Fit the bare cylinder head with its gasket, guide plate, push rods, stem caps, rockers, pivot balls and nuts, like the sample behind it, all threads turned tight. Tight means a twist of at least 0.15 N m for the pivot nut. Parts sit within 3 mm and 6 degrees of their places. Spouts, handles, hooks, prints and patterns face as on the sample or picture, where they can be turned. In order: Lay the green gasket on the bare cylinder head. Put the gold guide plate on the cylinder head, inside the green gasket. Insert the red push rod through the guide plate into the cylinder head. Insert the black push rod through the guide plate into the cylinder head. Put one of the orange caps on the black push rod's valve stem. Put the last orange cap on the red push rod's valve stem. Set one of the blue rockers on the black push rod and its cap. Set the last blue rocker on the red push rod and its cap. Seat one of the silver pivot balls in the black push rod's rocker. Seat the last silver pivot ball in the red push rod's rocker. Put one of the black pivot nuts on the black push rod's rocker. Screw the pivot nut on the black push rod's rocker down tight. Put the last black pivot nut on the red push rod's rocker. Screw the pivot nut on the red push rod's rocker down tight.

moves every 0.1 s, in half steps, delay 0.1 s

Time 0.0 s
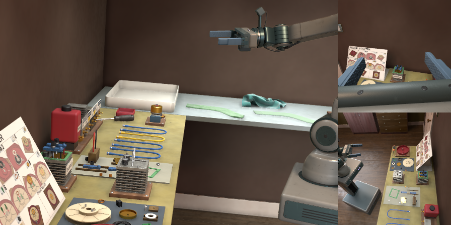C514 R537541692402506483482491598110e665519653

hold
B504500500
B515500500
B531500500
B546500500
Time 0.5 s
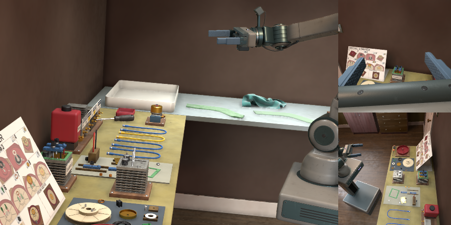C514 R533541694402506483482491598110e660519655

B556500500
B561500500
B561500500
B556500500
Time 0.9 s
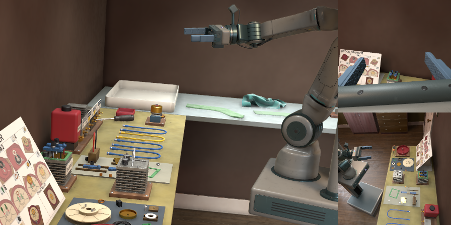C514 R509541702402506483482491598110e637519663

B547500500
B535500501
B520500501
hold
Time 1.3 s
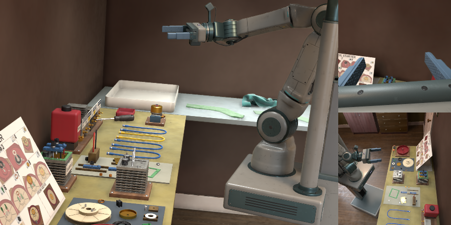C514 R494541707402506483482491598110e622519668

hold
hold
hold
hold
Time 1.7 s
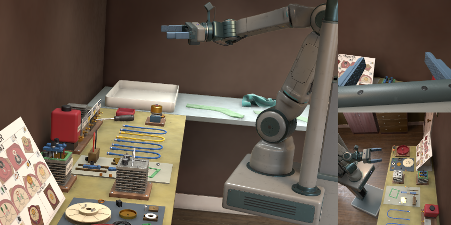C514 R495541707402506483482491598110e623519668

hold
hold
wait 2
R498502501
R495506503
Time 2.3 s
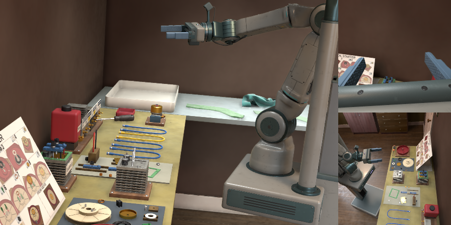C514 R495541707402506483482491598110e622519668

R491512508501498497500
R486518511500496496500
R482524516501494494500
R477532519501494494500e466488536
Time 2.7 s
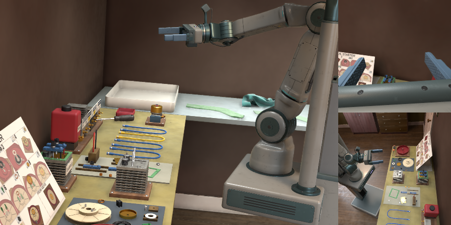C514 R492544708402508481480491598110e620518670

R473538521503494493500e459486540
R469548522502492492500e448486542
R465558524504492491500e438488544
R461568524503490489500e429492545
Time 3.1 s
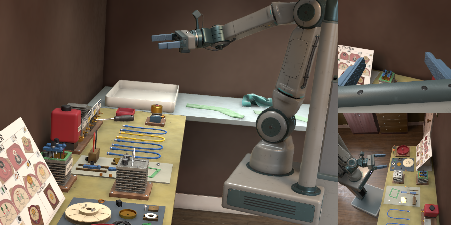C514 R486554713404514475474490596110e608514679

R461576524504488488500e420494545
R460588523506488487500
R461596520509486485500
R465604520508486483500
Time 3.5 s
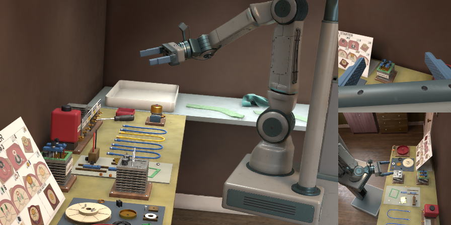C514 R477572718409525468464489593110e590514689

R467610516510484482500e394516534
R472618513512482481500e387524526
R475624506514480482500e384532518
R483626506514480482500e386540515
